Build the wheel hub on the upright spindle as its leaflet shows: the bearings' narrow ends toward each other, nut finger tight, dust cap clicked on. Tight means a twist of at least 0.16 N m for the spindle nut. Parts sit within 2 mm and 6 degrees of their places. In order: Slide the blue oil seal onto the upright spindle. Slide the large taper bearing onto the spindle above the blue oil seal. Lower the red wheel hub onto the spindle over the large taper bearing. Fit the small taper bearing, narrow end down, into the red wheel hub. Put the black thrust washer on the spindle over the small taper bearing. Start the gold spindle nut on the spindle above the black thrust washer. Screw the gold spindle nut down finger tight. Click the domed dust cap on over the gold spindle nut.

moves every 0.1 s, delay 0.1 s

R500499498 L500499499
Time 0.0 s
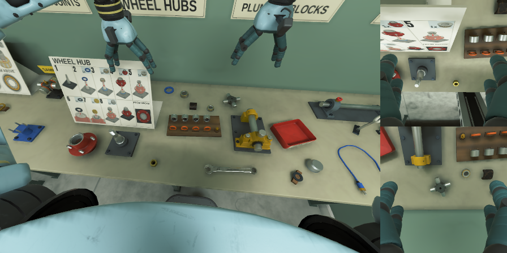C556 R554552349500600500401500510112t519434631i519566631m481566631r481434631e587511281 L453560352500600500599500490112t519566631i519434631m481434631r481566631e407518292 E506557

R500497499 L500496499
R500490499e498492502 L500490498e502491501
R500482499e499483502 L501482498e501482501
R501477498e499477501 L501477498e501476501
R501479498e499479501 L500479498e501479502
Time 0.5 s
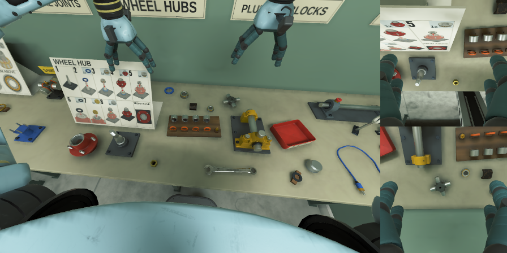C556 R554552349500600500401500510112t519434631i519566631m481566631r481434631e587511281 L453559352500600500599500490112t519566631i519434631m481434631r481566631e407518292 E506557

R501486498 L500486499
L500493499
R500498499
hold
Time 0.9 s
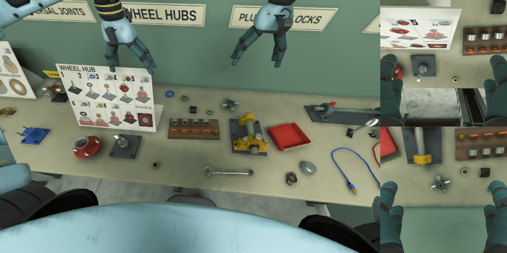C556 R554552350500600500401500510112t519434631i519566631m481566631r481434631e587511282 L453560352500600500599500490112t519566631i519434631m481434631r481566631e407519292 E506557

hold
hold
hold
B500499504
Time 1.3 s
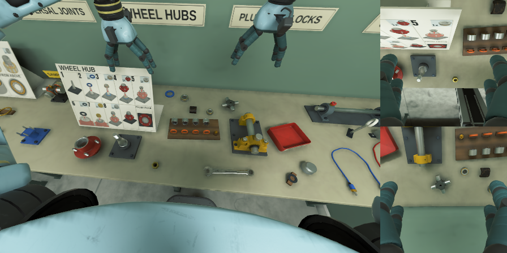C556 R554552349500600500401500510112t519434631i519566631m481566631r481434631e587511281 L453560352500600500599500490112t519566631i519434631m481434631r481566631e407518292 E506557

B500498512
B501496521
B501494529
B502493537
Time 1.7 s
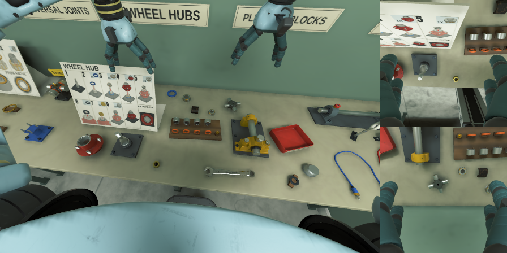C556 R554552349500600500401500510112t519434631i519566631m481566631r481434631e587511281 L453560352500600500599500490112t519566631i519434631m481434631r481566631e407518292 E505557

B502492545
B502490553
B502489560
B503488566
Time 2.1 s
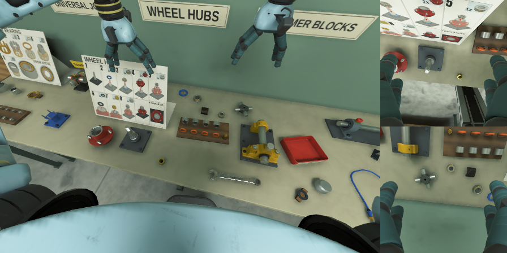C556 R554552349500600500401500510112t519434631i519566631m481566631r481434631e587511281 L453560352500600500599500490112t519566631i519434631m481434631r481566631e407518292 E505557

B504487570
B504486575
B504485579
B503484583
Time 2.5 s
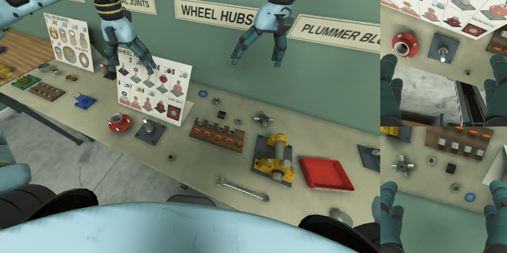C556 R554552349500600500401500510112t519434631i519566631m481566631r481434631e587511281 L453560352500600500599500490112t519566631i519434631m481434631r481566631e407518292 E506557

B504484585
B504484586
B504484586
B504484585
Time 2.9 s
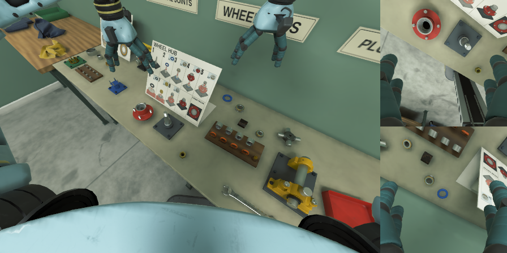C556 R554552349500600500401500510112t519434631i519566631m481566631r481434631e587511281 L453560352500600500599500490112t519566631i519434631m481434631r481566631e407518292 E506557

B504485584
B504485581
B504485578
B504486574
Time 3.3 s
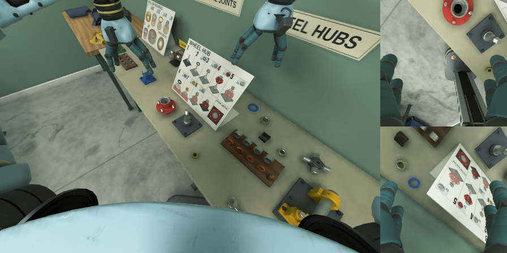C556 R554552349500600500401500510112t519434631i519566631m481566631r481434631e587511281 L453560352500600500599500490112t519566631i519434631m481434631r481566631e407518292 E505557

B503487570
B502488564
B502489557
B502491550
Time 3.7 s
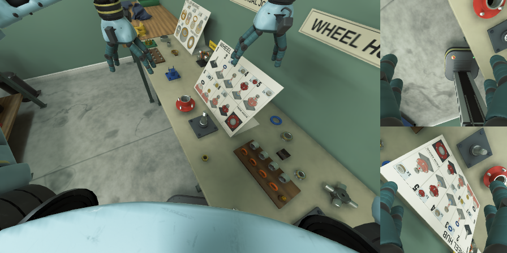C556 R554552349500600500401500510112t519434631i519566631m481566631r481434631e587511281 L453560352500600500599500490112t519566631i519434631m481434631r481566631e407518292 E506557

B502492543
B502493535
B501495527
B501497518
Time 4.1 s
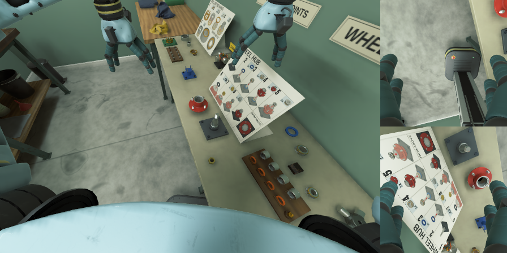C556 R554552349500600500401500510112t519434631i519566631m481566631r481434631e587511281 L453560352500600500599500490112t519566631i519434631m481434631r481566631e407518292 E506557

B500499509
hold
hold
hold
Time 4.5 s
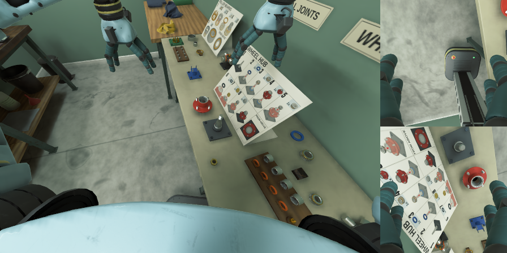C556 R554552349500600500401500510112t519434631i519566631m481566631r481434631e587511281 L453560352500600500599500490112t519566631i519434631m481434631r481566631e407518292 E506557

hold
R512503496500501500500t500507500i500493500m500493500r500507500
R526506492500502500500t500512500i500488500m500488500r500512500
R547510487500505500500t500511500i500489500m500489500r500511500
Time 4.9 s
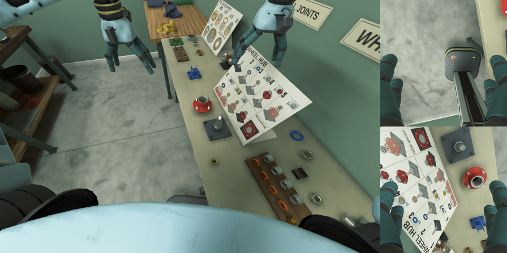C556 R555552349500600500401500510112t519436631i519564631m481564631r481436631e588511281 L453560352500600500599500490112t519566631i519434631m481434631r481566631e407518292 E505557

R564513483500507500500t500511499i500489499m500489499r500511499
R575516480500510500500t500511500i500489500m500489500r500511500
R580518478500511500500t500511500i500489500m500489500r500511500
R582518478500513500500t500511500i500488500m500488500r500512500
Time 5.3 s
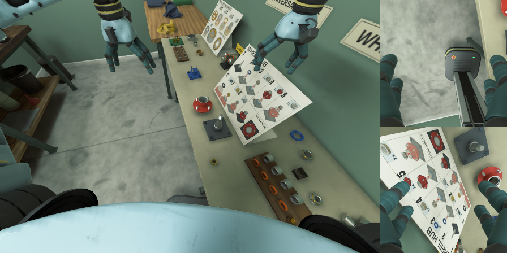C556 R572556345500600500401500517082t519452631i519550631m481550631r481450631e600514274 L453560352500600500599500490112t519566631i519434631m481434631r481566631e407518292 E506557

R582518478500514500500t500503500i500496500m500496500r500504500
R582518478499515499500t500513499i500480498m500480498r500520498e530517470
R582519478499515499500t500502500i500497500m500497500r500503500e525516473
R581522478499515499500t500515497i500479496m500479496r500521496e521516476
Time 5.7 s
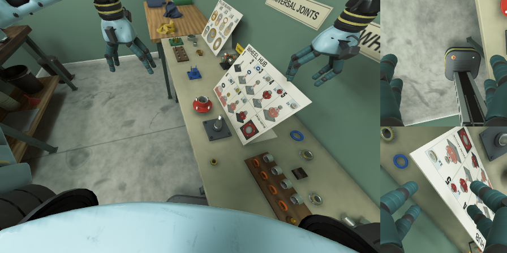C556 R598562338499600501405499532060t519462631i519538631m481538631r481462631e613520263 L453560352500600500599500490112t519566631i519434631m481434631r481566631e407518292 E506557

R579527478500516499500t500497500i500504500m500504500r500496500
R574537480500516499500
R566548482500516499500i500510501m500510501r500490501
R552562486500515499500e512529492
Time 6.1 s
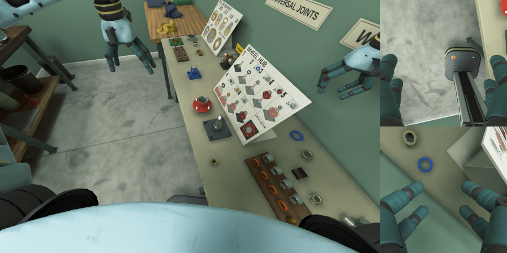C556 R624571332499600500412499547050t519466631i519532631m481532631r481468631e620526255 L453560352500600500599500490112t519566631i519434631m481434631r481566631e407518292 E506557

R537572490500515499500e510533495
R521580494500514499500
R510584496500514499500
R503585497500512499500
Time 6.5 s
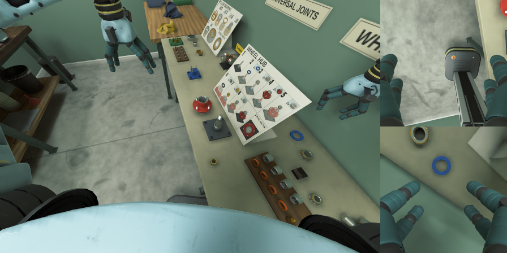C556 R638593328499600500421499561057t519463631i519537631m481537631r481463631e624535253 L453560352500600500599500490112t519566631i519434631m481434631r481566631e406518292 E506557

R500581498501510499500
R498568499501507499500
R498552499
R498532499
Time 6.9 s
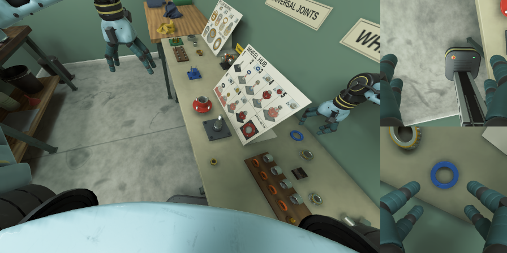C556 R639619328500600499429500570057t519463631i519537631m481537631r481463631e624543255 L453560352500600500599500490112t519566631i519434631m481434631r481566631e407518292 E506557

R498515499501501500500
hold
R499500499
hold
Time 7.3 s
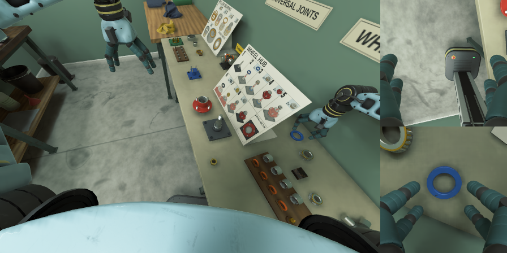C556 R639627328500600500430500572057t519463631i519537631m481537631r481463631e623546257 L453560352500600500599500490112t519566631i519434631m481434631r481566631e407518292 E506557

hold
hold
hold
R498498499
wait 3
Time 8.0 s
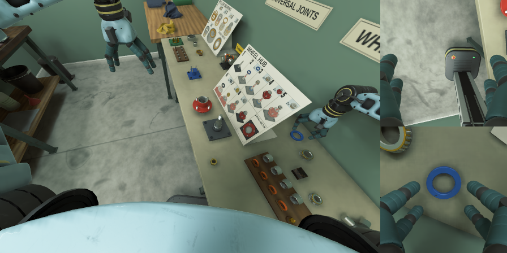C556 R639627328500600500430500572057t519463631i519537631m481537631r481463631e623546257 L453560352500600500599500490112t519566631i519434631m481434631r481566631e407518292 E506557

R498509498
R497519497
R497526497
R497525498
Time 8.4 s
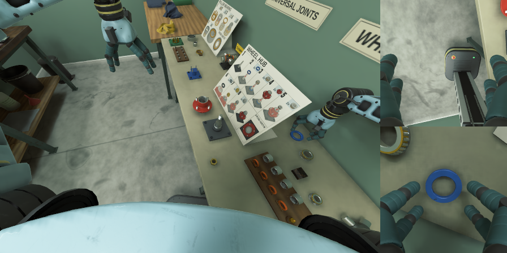C556 R639630328500600500430500572057t519463631i519537631m481537631r481463631e623546257 L453560352500600500599500490112t519566631i519434631m481434631r481566631e407518292 E506557

R498517498
R498509498500500500500
R499502498
Rt500506500i500494500m500494500r500506500
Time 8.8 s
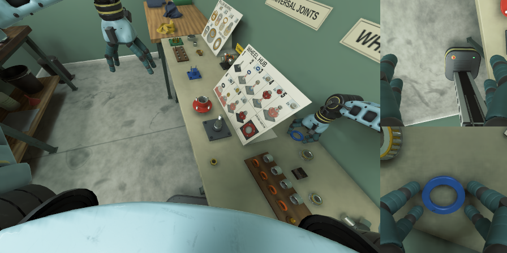C556 R638636327500600500430500572057t519463631i519537631m481537631r481463631e622549259 L453560352500600500599500490112t519566631i519434631m481434631r481566631e407518292 E506557

Rt500512500i500488500m500488500r500512500
Rt500512500i500488500m500488500r500512500
Rt500511500i500488500m500488500r500512500
Rt500502499i500495499m500495499r500506499
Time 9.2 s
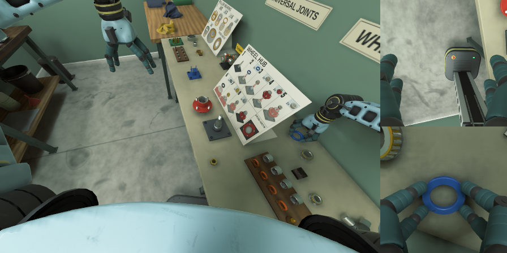C556 R638636327500600500430500572038t519473631i519528631m481529631r481471631e622549259 L453560352500600500599500490112t519566631i519434631m481434631r481566631e407518292 E506557

Rt500506499i500490498m500489498r500511498
Rt500507498i500489497m500489497r500512497
Rt500508498i500489497m500488497r500512497
Rt500509498i500487497m500487497r500514497
Rt500510498i500486496m500485496r500515496
Rt500511497i500485495m500484495r500516495
Ri500483495m500483495r500518495
Rt499512496i500482494m500481494r500519494
R500495499t499513496i500481493m500480493r500520493
R500484499
R500466499500499500500
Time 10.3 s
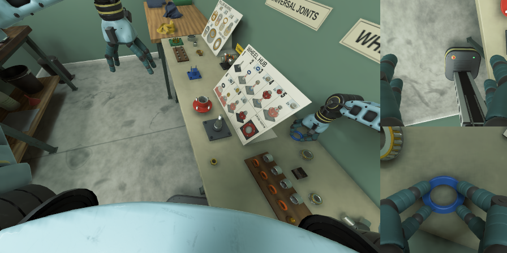C556 R638636327500600500430500572031t519476631i519524631m481525631r481475631e622549259 L453560352500600500599500490112t519566631i519434631m481434631r481566631e407519293 E506557

R499446499500497500500
R498431498500494500500
R498422499500492500500
R499418499499490500500
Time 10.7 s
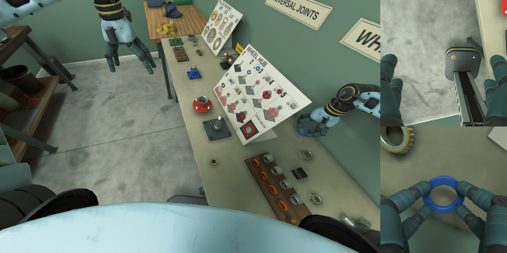C556 R638622327500600500428500570031t519476631i519524631m481525631r481475631e624544254 L453560352500600500599500490112t519566631i519434631m481434631r481566631e406518292 E506557

R499416499499489500500
R499416499499488500500
R497416499500487500500
R490418499500486500500
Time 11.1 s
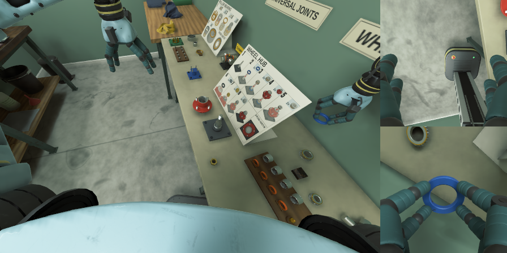C556 R638596327500600500421500561031t519476631i519524631m481525631r481475631e625539251 L453560352500600500599500490112t519566631i519434631m481434631r481566631e407518292 E506557

R478421500500486500500
R462431502499485500500
R445445505499484500500e488476513
R431463507499484500500
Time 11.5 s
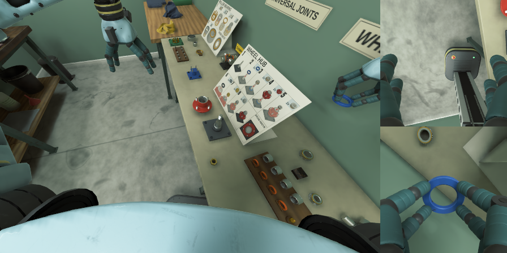C556 R633571328500600501412499548031t519476631i519524631m481525631r481475631e623532253 L453560352500600500599500490112t519566631i519434631m481434631r481566631e406518292 E506557

R422479507500484500500
R418490507500484500500
R416496507500483500500
R416498507500483501500
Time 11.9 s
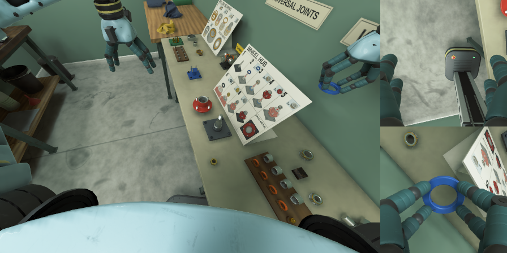C556 R611561330501600500405500532031t519476631i519524631m481525631r481475631e620526257 L453559352500600500599500490112t519566631i519434631m481434631r481566631e407518292 E506557

R416500507499483501500
R415500507499483501500e474486530
R415500507500484501500e470485532
R415501507500484501500e466486533
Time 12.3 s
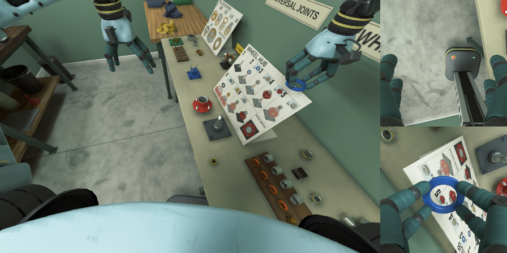C556 R584561333501600500401501514031t519476631i519524631m481525631r481475631e614523265 L453559352500600500599500490112t519566631i519434631m481434631r481566631e407518292 E506557

R416504506500485501500e462489535
R418512506500485501500
R422524506500486501500
R432540505500487502500
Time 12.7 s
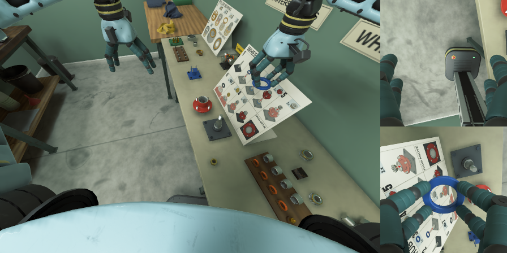C556 R558562336501600500400501497031t519476631i519524631m481525631r481475631e603519275 L453560352500600500599500490112t519566631i519434631m481434631r481566631e407518292 E506557

R447557504500488502500
R465569502500489501500
R481575500501490501500
R492569499501492501500
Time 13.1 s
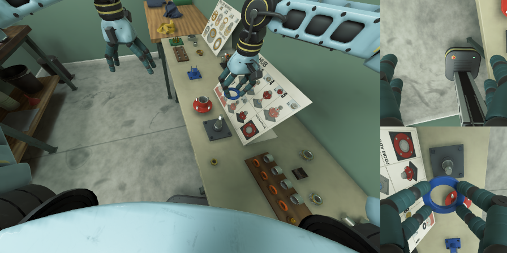C556 R540577338501600499401501484031t519476631i519524631m481525631r481475631e594523284 L453560352500600500599500490112t519566631i519434631m481434631r481566631e407518292 E506557

R497557498501494501500
R499540498
hold
hold
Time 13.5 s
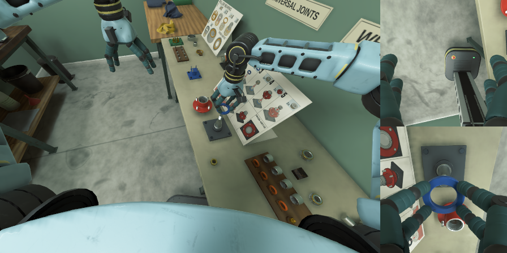C556 R537597338501600500403500476031t519476631i519524631m481525631r481475631e593531287 L453560352500600500599500490112t519566631i519434631m481434631r481566631e407518292 E506557

hold
hold
hold
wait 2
R501500499
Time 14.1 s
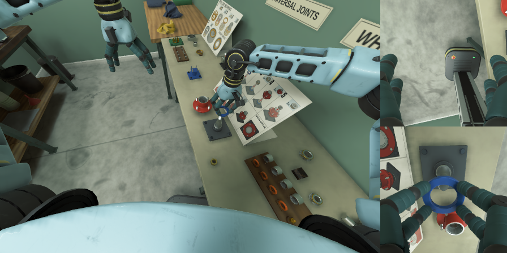C556 R537600338500600500403500476031t519476631i519524631m481525631r481475631e594532287 L453560352500600500599500490112t519566631i519434631m481434631r481566631e407518292 E506557

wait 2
R501506498
R501513498
R501520498
R501524498e498509503
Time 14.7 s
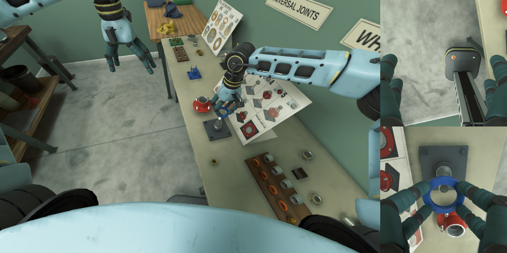C556 R538602338500600500403500476031t519476631i519524631m481525631r481475631e594533288 L453560352500600500599500490112t519566631i519434631m481434631r481566631e407518292 E506557

R501529499e496509504
R501534499
R501538499
R501540498
